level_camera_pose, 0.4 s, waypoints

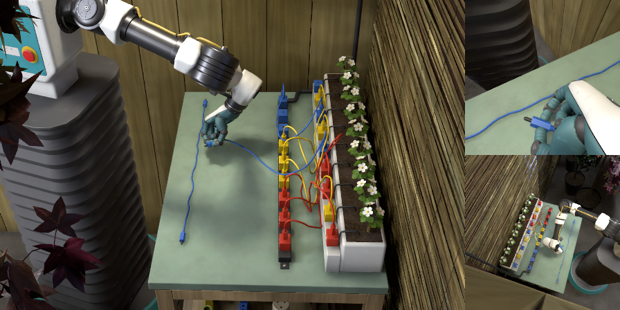R -105 1185 1424, -18 79 -59, -64 37 68, 1, tips 18 34 107, 19 56 107, 7 45 63, -11 43 56, -22 42 51. Base. Camera 1242, -2 65 76, 100 4 0
R474796606482579441436537568001t500500500i500500500m500500500r500500500l500500500 B500500500

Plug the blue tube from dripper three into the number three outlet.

R474796606482579441436536568000t502512493i502490495m500499500 B561523522
